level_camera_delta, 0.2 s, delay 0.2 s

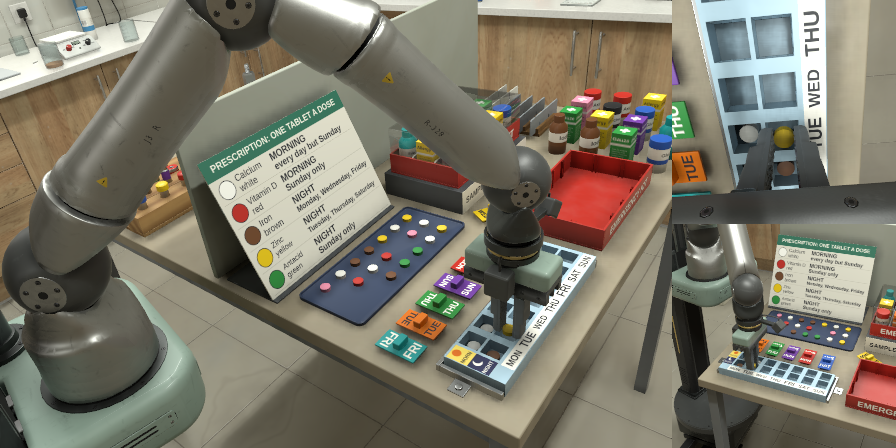R 163 554 580, 0 100 0, 76 0 -65, 17. Camera 1412, -7 53 85, 99 13 0

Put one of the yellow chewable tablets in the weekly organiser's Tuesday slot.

R500500500500500500511
